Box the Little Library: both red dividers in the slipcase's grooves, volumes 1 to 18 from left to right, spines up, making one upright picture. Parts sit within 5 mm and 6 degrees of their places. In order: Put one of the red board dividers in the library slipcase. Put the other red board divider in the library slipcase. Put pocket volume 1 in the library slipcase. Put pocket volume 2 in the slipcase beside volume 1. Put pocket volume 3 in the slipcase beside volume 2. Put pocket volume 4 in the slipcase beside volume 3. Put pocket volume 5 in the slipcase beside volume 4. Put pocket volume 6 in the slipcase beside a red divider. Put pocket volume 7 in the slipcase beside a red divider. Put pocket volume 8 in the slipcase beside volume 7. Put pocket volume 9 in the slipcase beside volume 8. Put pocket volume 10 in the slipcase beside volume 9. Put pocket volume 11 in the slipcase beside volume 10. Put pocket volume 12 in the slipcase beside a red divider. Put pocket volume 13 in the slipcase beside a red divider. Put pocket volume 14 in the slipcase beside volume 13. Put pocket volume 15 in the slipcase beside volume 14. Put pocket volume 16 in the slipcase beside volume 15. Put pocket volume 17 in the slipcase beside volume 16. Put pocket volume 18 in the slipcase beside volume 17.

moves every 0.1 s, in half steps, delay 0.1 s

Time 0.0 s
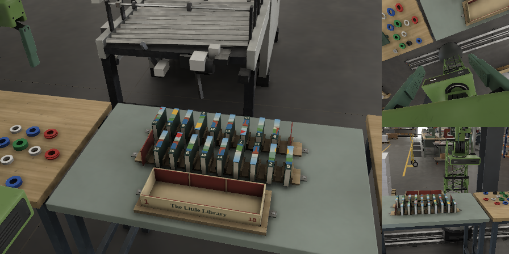C538 R386604454500600500594500467104e361452385

hold
B500501496
B500503487
B500506474
B500508461
B499511449
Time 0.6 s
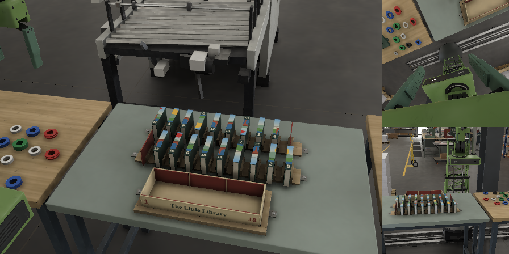C538 R390604453500600500592500461104e361452385

B499513440
B499514433
B497515429
B496515427
B496514427
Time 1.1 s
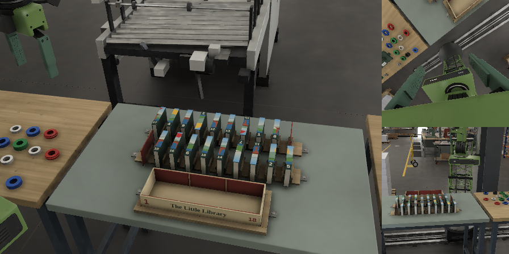C538 R404604442500600500580500440104e360452384

B496513430
B495511435
B495509442
B496508452
B497506463
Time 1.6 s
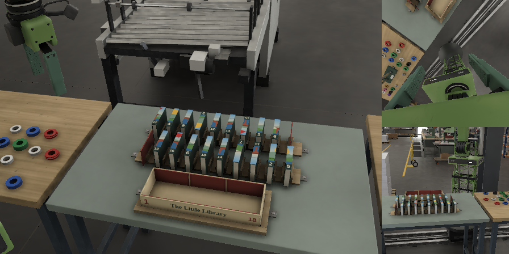C538 R415604427500600500562500422104e358452382

B498504475
B498502488
hold
hold
hold
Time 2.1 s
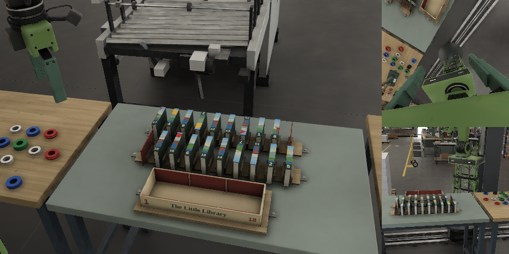C538 R417604423500600500557500418104e357452381

hold
hold
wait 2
R500504500
R500510500e500510500
R500520500e496522497
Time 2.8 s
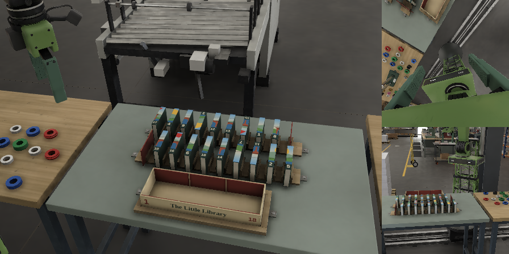C538 R417605423500600500557500418104e357452381

R500528500e496532497
R500536500e500538500
R500546500e505540504
R500550500e510542506
R500546500e506540503
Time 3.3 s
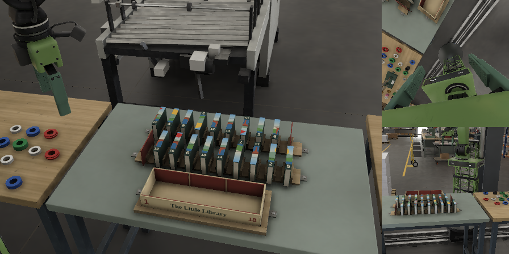C538 R417614423500600500557500418104e358460381

R500542500e503540501
R500540500e500540500
R500540500e500540500
R500538500e497540499
R500538500e499540498
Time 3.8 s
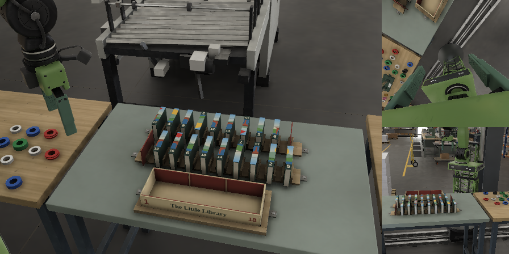C538 R417625423500600500557500418104e359472382

R500538500e499540498
R500540500e500540500
R500540500e499540498
R500540500e500540500
R500538500e499540498
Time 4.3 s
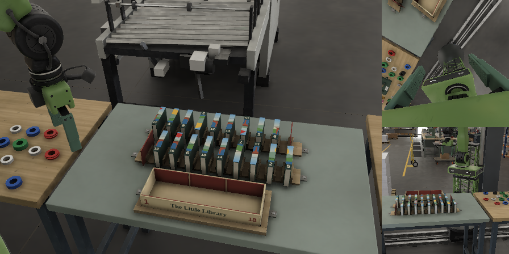C538 R417637423500600500557500418104e358483382

R500538500e499540498
R500540500e500540500
R500540500e500540500
R500538500e499540498
R500540500e500540500
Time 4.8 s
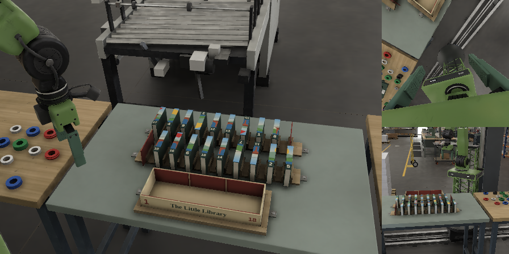C538 R417648423500600500557500418104e358494382

R500540500e500540500
R500540500e499540498
R500540500e500540500
R500538500e497540499
R500530500e492540493
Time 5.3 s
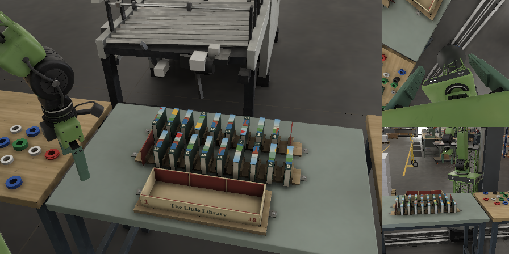C538 R417660423500600500557500418104e358505382

R500520500e489532492
R500512500e494518497
hold
R500502500
hold
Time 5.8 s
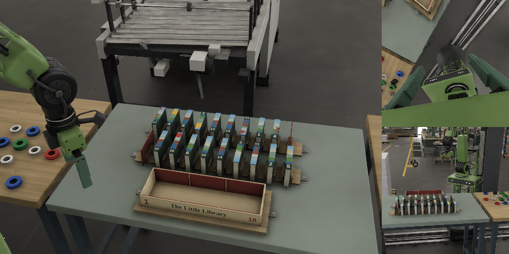C538 R417664423500600500557500418104e356512381

hold
hold
R504506512500498500460
R508514528500496500460
R516528551500492500460
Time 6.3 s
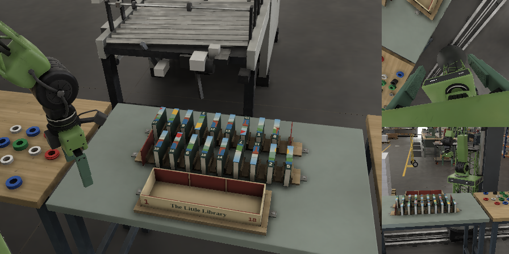C538 R418665424500600500558500418096e358512382

R521538568500488500460
R526544582500486500466
R526546586500484500500
R525546589502480499500
R528546590502478499500
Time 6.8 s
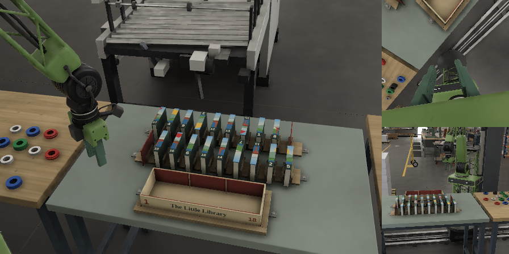C538 R423675442500600499567499425042e376516400

R527546588502476499500
R527548588501476502500
R527546588501476502500
R527546588502476499500
R525546589502476499500
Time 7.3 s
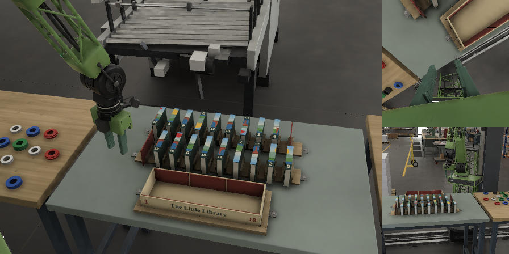C538 R432689470499600499583500444042e392525424

R527546588502476499500
R527546588502476499500
R527546588502478499500
R527546588502482499500
R526546586502484499500
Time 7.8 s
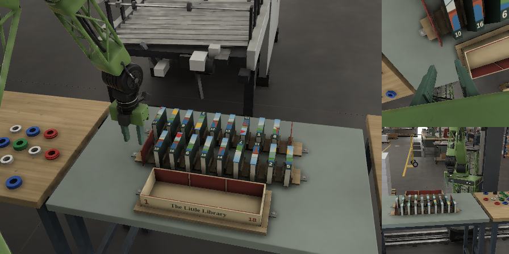C538 R439702494500600500593500464042e403537447

R523540576500486500500
R518532563500490500500
R514522543502494499500
R509514525502496499500
R504506512
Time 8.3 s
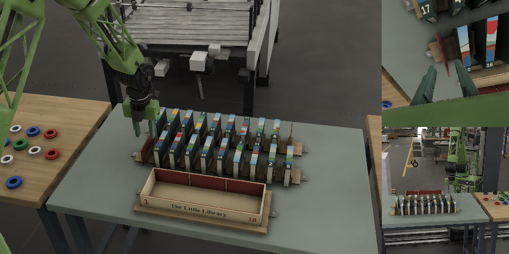C538 R445712511500600500596500474042e410549462

hold
hold
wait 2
R497508504500500500492
R494522506
R494540506
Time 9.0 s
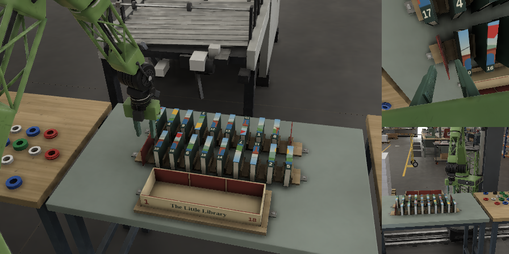C538 R445712512500600500597500474042e410550464

R496550502
R501544502
R500532500500500500466
R499516498
R500506500
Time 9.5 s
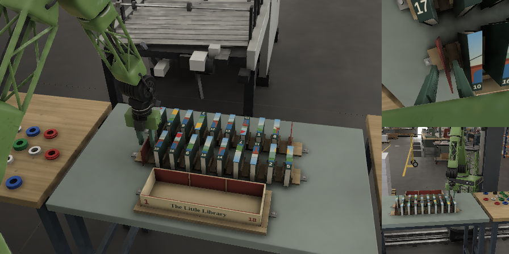C538 R444723513500600500597500474027e414557471

R500502500
hold
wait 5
R500498500
R500488500
R500470500
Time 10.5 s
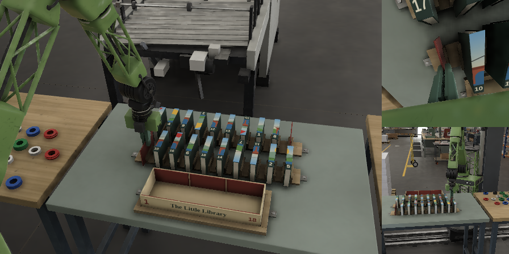C538 R444724513500600500597500474002e414557471

R500442500
R500420500
R501410497
R505414493
R517436473
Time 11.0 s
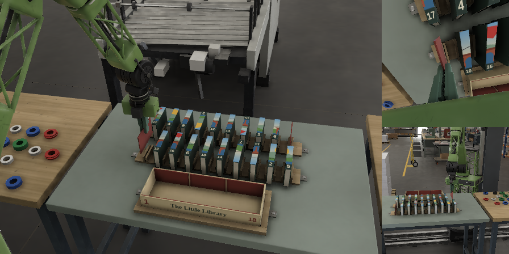C538 R444707513500600500597500474002e408547461

R533462451
R546484433
R551494418
R556500413
R556502413
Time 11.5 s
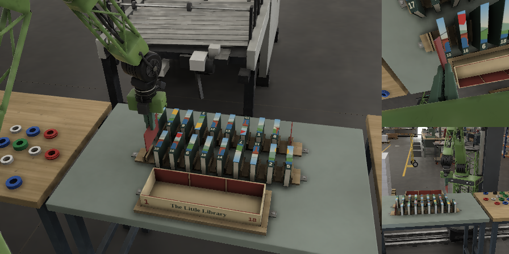C538 R453697498500600500597500474002e409540447

R554500414
R556498413
R556500413
R555502416
R547512427
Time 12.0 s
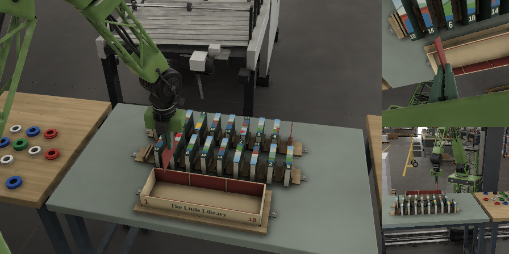C538 R469697473500600500597500474002e419538433

R537524442
R522540465
R511550483
R504544495
R500528500
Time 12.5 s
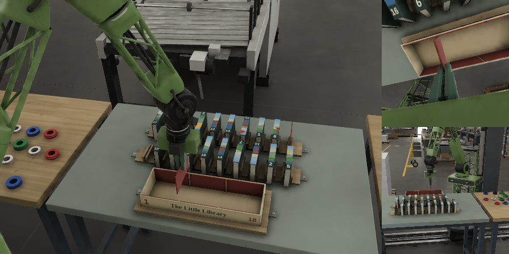C538 R477706460500600500597500474002e429542429

R498512501
R500504500
hold
hold
hold
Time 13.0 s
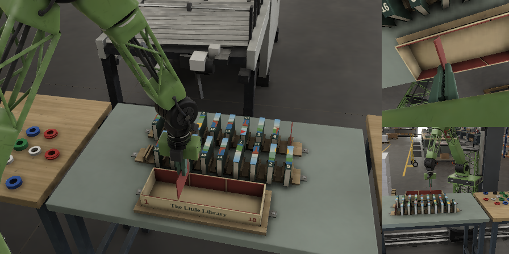C538 R477709460500600500597500474002e432544430

R503506501501498502500
R504512503
R503512501
R500506500
R500504500
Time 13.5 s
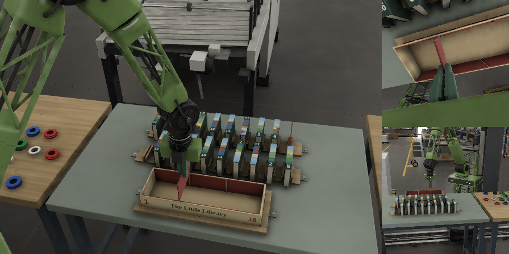C538 R478711460499600500597501475002e434545431

R498504501
hold
R497504499
R498506501
R500504500
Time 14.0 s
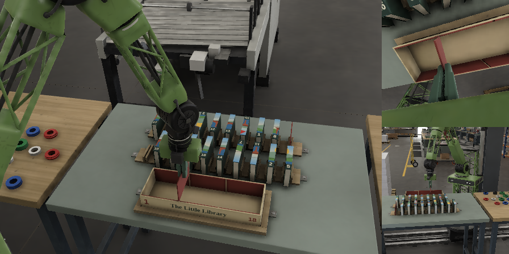C538 R477712460500600500597500475002e434545431

R502502499
hold
hold
R500512500
R500522500
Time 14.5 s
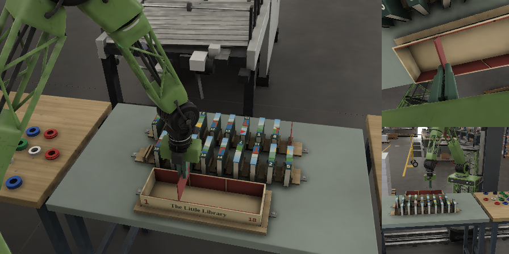C538 R477712460499600500597501475002e434546431

R500532500
R499540498
R500542500
R500538500
R500530500
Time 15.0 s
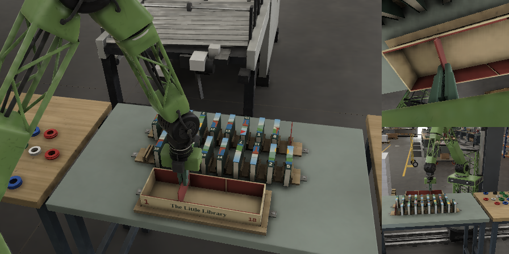C538 R477721460499600500597501475002e440551435

R502522499
R502514499
R500510500
R500506500
hold
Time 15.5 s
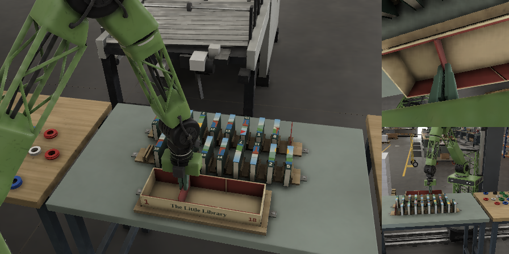C538 R477725460499600500597501475002e443554437

hold
R500504500500500500518
R500502500
hold
hold
hold
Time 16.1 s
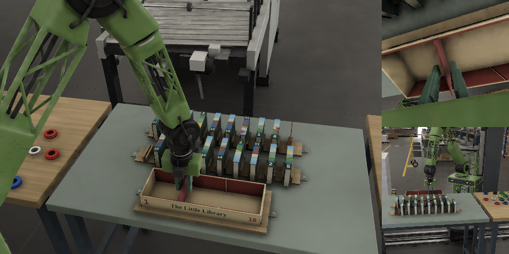C538 R477725460499600500597501475024e443554437

R500498500
R500486500
R500470500
R503450501
R506436503500500500518
R521446514
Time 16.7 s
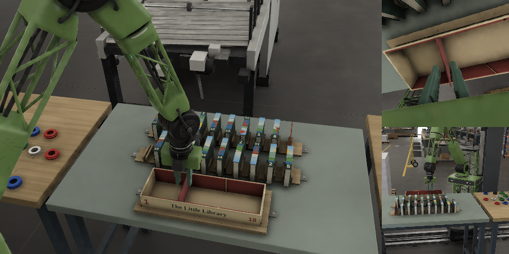C538 R478717460499600500597501475024e439550434

R542468527
R566490539
R580498548
R587502553
R587502553
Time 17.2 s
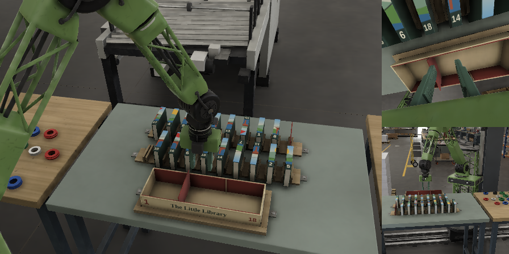C538 R494711470499600500597501475042e439550434

R587500553
R587502556
R587502556
R587502553
R587502553
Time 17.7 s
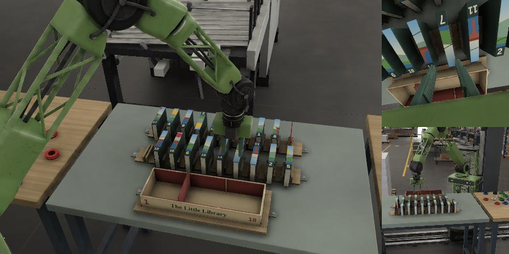C538 R518711485499600500597501475042e451562441

R587502553
R587502553
R587502553501500497500
R586504554
R586502554
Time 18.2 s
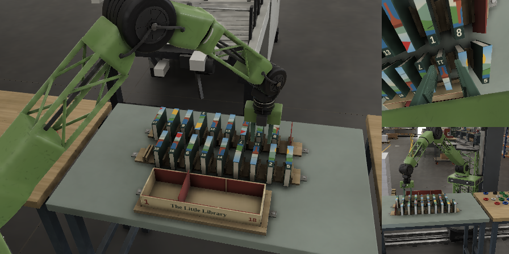C538 R543711499499600500597501475042e463578448

R587502553
R585502552
R575502546
R561502538
R542502527
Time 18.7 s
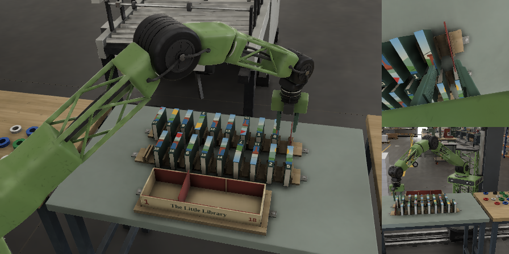C538 R565711512499600500597501475042e475600456

R526502518
R511500508
hold
hold
hold
hold
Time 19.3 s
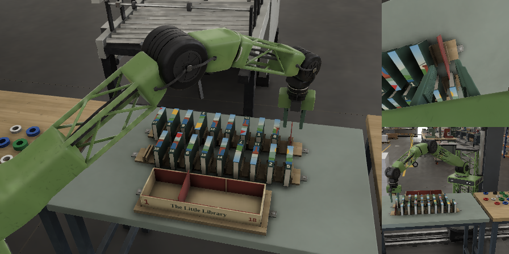C538 R570712516500600500597500475042e479608458

hold
R500514500500500500492
R501530502
R501544502
R499550503
R500542500
R500528500500500500466
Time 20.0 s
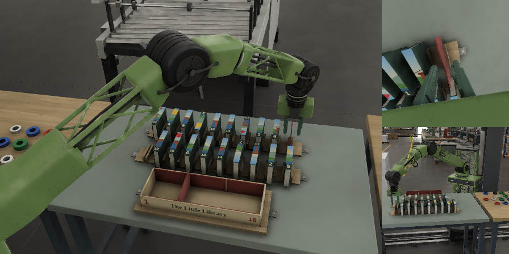C538 R570719516500600500597500475034e480612459

R500514500
hold
R500502500
hold
hold
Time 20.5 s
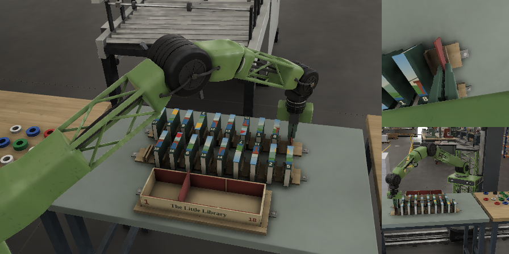C538 R570724516500600500597500475003e481614460

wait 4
R500498500
R500486500
R500468500
R500440500
R500416500
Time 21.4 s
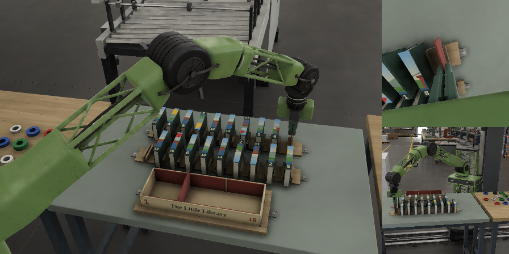C538 R570720516500600500597500475002e481612459

R496404497
R491414491
R474440473
R454466452
R439482437
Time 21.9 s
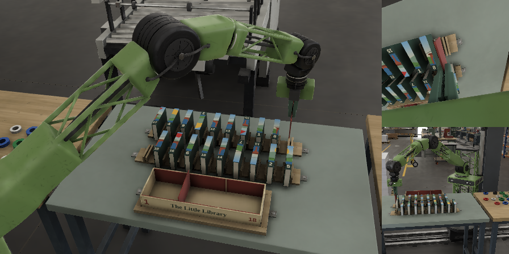C538 R566699512500600500597500475002e475599455

R428494430
R425500424
R425500424
R425500424
R425498424
